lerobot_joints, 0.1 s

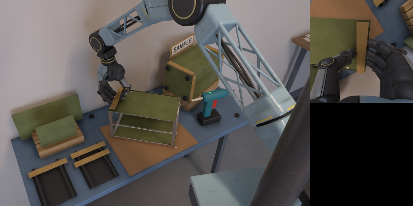R joints -23 54 15 76 -19 59 -24, 736 394 188, -5 -12 -99, 37 92 -13, 24, tips 0 -25 176, 30 22 178, 0 23 178, -30 23 178. Torso joints 572. Base. Camera -243 426 986, 74 -16 -65, -19 -98 3
{"j1.pos": -22.9, "j2.pos": 53.5, "j3.pos": 15.1, "j4.pos": 75.9, "j5.pos": -19.2, "j6.pos": 59.1, "j7.pos": -24.2, "grip.pos": 16, "thumb_x.pos": 0.0, "thumb_y.pos": -24.5, "thumb_z.pos": 176.1, "index_x.pos": 30.3, "index_y.pos": 22.3, "index_z.pos": 178.4, "middle_x.pos": 0.0, "middle_y.pos": 22.8, "middle_z.pos": 178.3, "ring_x.pos": -30.3, "ring_y.pos": 23.2, "ring_z.pos": 178.3, "t1.pos": 572.1, "forward.pos": 0.0, "left.pos": 0.0, "turn_left.pos": 0.0}

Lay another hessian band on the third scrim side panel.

{"j1.pos": -22.9, "j2.pos": 53.5, "j3.pos": 15.2, "j4.pos": 76.0, "j5.pos": -19.2, "j6.pos": 59.1, "j7.pos": -24.2, "grip.pos": 16, "thumb_x.pos": 0.0, "thumb_y.pos": -24.2, "thumb_z.pos": 175.6, "index_x.pos": 30.3, "index_y.pos": 22.6, "index_z.pos": 178.2, "middle_x.pos": 0.0, "middle_y.pos": 23.1, "middle_z.pos": 178.1, "ring_x.pos": -30.3, "ring_y.pos": 23.4, "ring_z.pos": 178.1, "t1.pos": 572.1, "forward.pos": -0.1, "left.pos": 0.0, "turn_left.pos": 0.0}
